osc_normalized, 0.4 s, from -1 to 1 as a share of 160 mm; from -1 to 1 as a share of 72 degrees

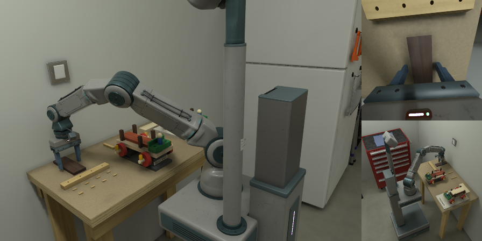R 634 267 24, 0 0 -100, 0 100 0, 72. Base. Camera -415 743 575, 62 -71 -35, -76 -64 -5

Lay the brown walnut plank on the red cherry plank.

[0.000, 0.001, -0.040, 0.000, 0.000, 0.000, -0.31, 0.000, 0.000, 0.000]
